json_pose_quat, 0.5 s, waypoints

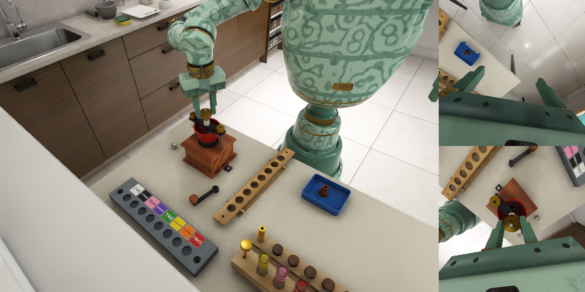R 313 -407 197, 1 1 -100, 47 -88 0, 34. L 362 181 308, 0 1 -100, 0 100 1, 110. Base. Camera 917 -271 654, -71 -12 -70, -13 99 -4
{"right": {"position": [0.313, -0.407, 0.197], "rotation": [0.003, -0.970, -0.243, -0.004], "gripper": 0.034}, "left": {"position": [0.362, 0.181, 0.308], "rotation": [0.000, 0.000, -1.000, -0.003], "gripper": 0.110}, "base": [0.000, 0.000, 0.000]}

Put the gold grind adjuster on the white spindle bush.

{"right": {"position": [0.313, -0.407, 0.181], "gripper": 0.024}}
